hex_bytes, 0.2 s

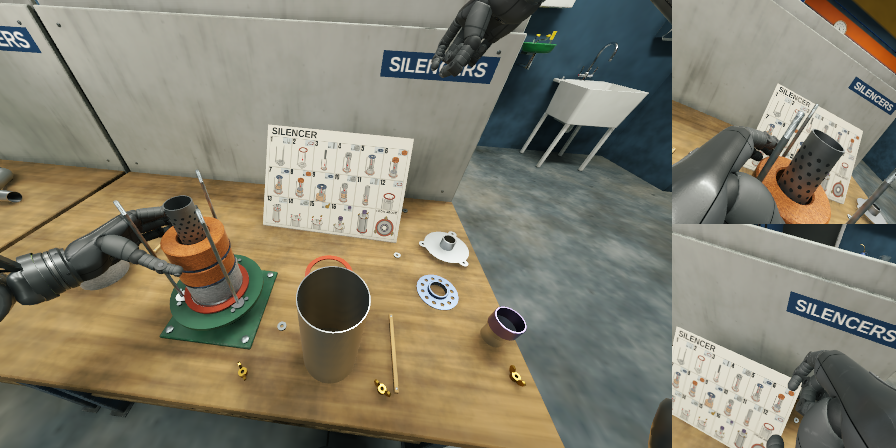R 177 63 477, -42 91 4, 7 0 100, 32, tips 16 14 110, 16 80 110, 6 44 74, -10 40 66, -22 39 60. L -247 292 286, 92 32 23, 18 17 -97, 96, tips 15 16 121, 21 -110 122, 4 -111 123, -13 -110 120, -27 -107 101. Base. Head -14 31. Camera 504, 3 66 75, 100 -4 0

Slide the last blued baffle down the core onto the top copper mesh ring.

71778590E8A782E6F6A2A8008008008008008008008008008008008008008008007E37EC6DE7FB7FE7F3000800800800800800800800800800800800800800800800800800800800800
